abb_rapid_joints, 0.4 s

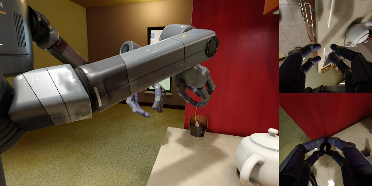R joints 46 25 -39 83 -123 65 -102, 769 25 170, 47 51 -72, 70 -71 -5, 0, tips 22 -9 176, 22 8 175, -22 9 176, -22 -9 176. L joints 31 39 -39 108 -112 66 20, 583 -34 144, 27 -63 -73, 85 -20 48, 28, tips 22 24 176, 22 -24 176, -22 -24 176, -22 23 176. Torso joints 754. Camera 536 -567 314, 2 98 -21, 100 -2 1
T_ROB_R: MoveAbsJ [46.0,24.7,-38.5,82.5,-123.2,65.0,-102.0], vmax, fine, tool0;
T_ROB_R: g_MoveTo 0.0;
T_ROB_R: Set_thumb [22.1,-8.8,175.5];
T_ROB_R: Set_index [22.1,7.6,175.4];
T_ROB_R: Set_middle [-22.1,9.1,176.0];
T_ROB_R: Set_ring [-22.1,-9.2,176.1];
T_ROB_L: MoveAbsJ [31.4,38.8,-38.6,107.7,-111.6,66.3,19.7], vmax, fine, tool0;
T_ROB_L: g_MoveTo 28.0;
T_ROB_L: Set_thumb [22.1,23.6,175.6];
T_ROB_L: Set_index [22.1,-23.7,175.8];
T_ROB_L: Set_middle [-22.1,-23.6,175.9];
T_ROB_L: Set_ring [-22.1,23.2,176.2];
Set_torso [754.4];

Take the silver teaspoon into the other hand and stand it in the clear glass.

T_ROB_R: MoveAbsJ [44.4,24.0,-38.2,81.8,-124.1,63.6,-103.0], vmax, fine, tool0;
T_ROB_R: Set_thumb [22.1,-7.1,175.0];
T_ROB_R: Set_index [22.1,4.6,174.2];
T_ROB_R: Set_middle [-22.1,4.1,174.1];
T_ROB_R: Set_ring [-22.1,-4.1,174.1];
T_ROB_L: g_MoveTo 27.9;
T_ROB_L: Set_thumb [22.1,23.8,175.7];
T_ROB_L: Set_index [22.1,-23.8,175.8];
T_ROB_L: Set_middle [-22.1,-23.7,175.9];
T_ROB_L: Set_ring [-22.1,22.6,176.3];
